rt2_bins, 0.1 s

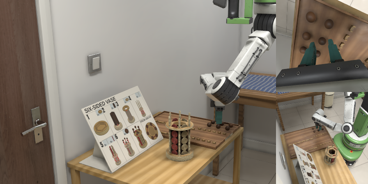R 570 -67 52, 0 0 -100, -41 91 0, 35. Base. Camera 29 1780 774, 47 -84 -28, -88 -48 -3

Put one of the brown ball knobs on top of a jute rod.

0 128 128 122 128 128 128 161 128 128 128
